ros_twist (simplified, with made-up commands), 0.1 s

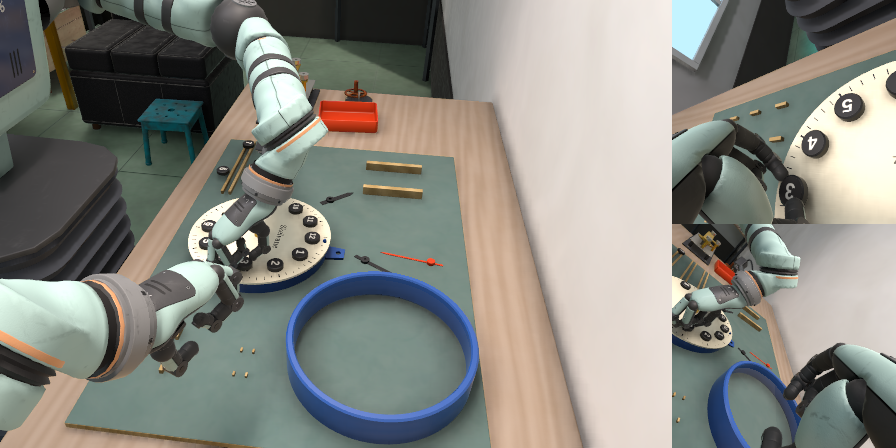R 490 -310 172, 15 27 -95, 45 84 31, 17, tips 14 18 90, 14 60 92, 5 37 62. L 445 -79 41, 11 8 -99, 72 68 13, 10, tips 14 -22 91, 15 -53 92, 6 -38 53. Base. Camera 621 -597 520, -8 79 -60, 99 12 3

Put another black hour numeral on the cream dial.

right_twist: {linear: {x: 0.000, y: 0.000, z: 0.000}, angular: {x: 0.00, y: 0.00, z: 0.00}}
right_gripper: {position: 0.017}
right_thumb: {thumb_x: 0.000, thumb_y: 0.000, thumb_z: 0.000}
right_index: {index_x: 0.000, index_y: 0.000, index_z: 0.000}
right_middle: {middle_x: 0.000, middle_y: 0.000, middle_z: 0.000}
left_twist: {linear: {x: 0.002, y: 0.000, z: -0.018}, angular: {x: 0.00, y: 0.00, z: 0.00}}
left_gripper: {position: 0.000}
left_thumb: {thumb_x: 0.000, thumb_y: 0.000, thumb_z: 0.000}
left_index: {index_x: 0.000, index_y: 0.000, index_z: 0.000}
left_middle: {middle_x: 0.000, middle_y: 0.000, middle_z: 0.000}
cmd_vel: {linear: {x: 0.000, y: 0.000}, angular: {z: 0.00}}
